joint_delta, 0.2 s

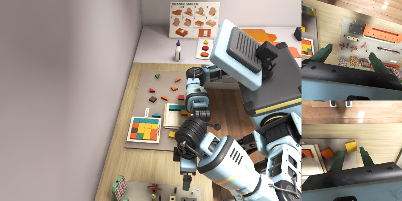R joints 112 -10 -83 89 81 -97 85, 381 142 872, 0 1 -100, -22 98 1, 47. L joints 161 66 -100 93 108 -116 30, 453 433 1124, 0 0 -100, 0 100 0, 110. Torso joints 358. Base. Camera 501 811 1831, 11 -70 -70, -99 -11 -4

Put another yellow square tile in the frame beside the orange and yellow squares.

R499501500500500501499500 L499499500499500500500500
